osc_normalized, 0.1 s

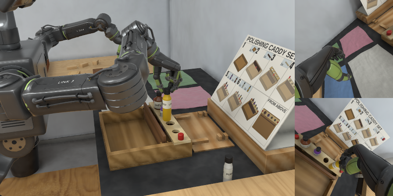R 494 -67 223, 0 0 -100, 99 15 0, 13, tips 15 32 124, 24 59 125, 6 61 125, -10 43 56, -22 42 51. L 440 407 189, -1 0 -100, -100 0 1, 65, tips 15 -7 124, 21 -87 125, 4 -87 125, -13 -87 122, -28 -90 109. Base. Camera 244 -988 591, 18 91 -39, 98 -21 -5

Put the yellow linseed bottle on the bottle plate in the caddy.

[0.023, 0.050, -0.002, 0.000, 0.000, 0.000, 1.00, 0.000, 0.000, 0.000, 0.000, 0.000, 0.000, 0.000, 0.000, 0.000, 0.000, 0.000, 0.000, 0.000, 0.000, 0.000, 0.000, 0.000, 0.000, 0.000, 0.000, 0.000, -0.36, 0.000, 0.000, 0.000, 0.000, 0.000, 0.000, 0.000, 0.000, 0.000, 0.000, 0.000, 0.000, 0.000, 0.000, 0.000, 0.000, 0.000, 0.000]
